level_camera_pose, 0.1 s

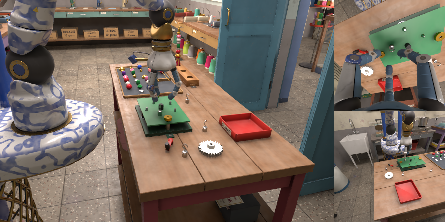R -12 329 800, 0 100 0, 57 0 82, 44, tips 0 -30 146, 26 15 146, -26 15 146. Base. Camera 1300, 1 44 90, 100 -2 0
R497582450500600500557500582044t500500500i500500500m500500500 B500500500

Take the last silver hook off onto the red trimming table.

R496587452500600501556499583043t500501500
